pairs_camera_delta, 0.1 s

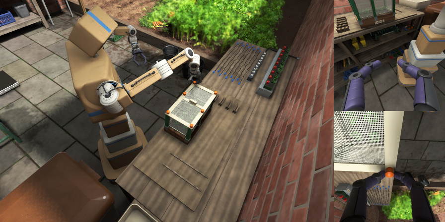R 203 -213 1235, 16 36 92, -82 -47 33, 14, tips 0 -15 145, 0 15 146. L -223 -416 1486, 35 94 -6, -90 32 -29, 38, tips 0 28 146, 0 -27 146. Base. Camera 1073, 4 -61 -79

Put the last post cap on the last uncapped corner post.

R: position x=+0 y=+0 z=+0 grip=+4 thumb thumb_x=+0 thumb_y=-3 thumb_z=+0 index index_x=+0 index_y=+3 index_z=+0 | L: position x=+0 y=+0 z=+0 rotation rx=+0.0 ry=-0.1 rz=+0.0 grip=+1 index index_x=+0 index_y=+0 index_z=+1 | base forward=+0 left=+0 turn_left=+0.0
